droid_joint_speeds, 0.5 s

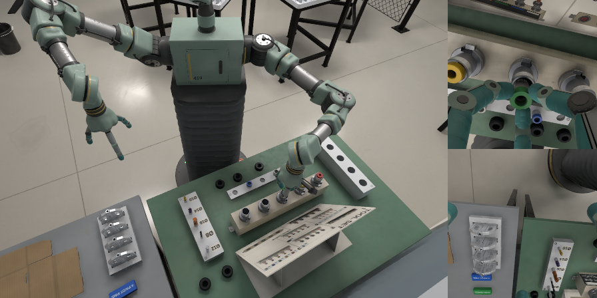R joints -25 134 20 118 -79 75 107, 397 -336 318, 0 0 -100, 0 100 0, 142, tips 0 -82 147, 71 41 147, -71 41 147. L joints 78 48 -80 94 -135 113 -12, 522 287 159, 0 0 -100, 93 -37 0, 19, tips 0 16 147, 16 -9 146, -16 -9 146. Torso joints 416. Base. Camera 980 32 1044, -59 2 -80, 3 100 1

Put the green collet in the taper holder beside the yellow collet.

[0.00, 0.00, 0.00, 0.00, 0.00, 0.00, 0.00, 0.00, 0.000, 0.000, 0.000, 0.000, 0.000, 0.000, 0.000, 0.000, 0.000, -0.05, -0.01, 0.00, -0.01, -0.01, -0.05, 0.02, 0.97, 0.000, 0.000, 0.000, 0.000, 0.000, 0.000, 0.000, 0.000, 0.000, 0.000, 0.000, 0.000, 0.000]
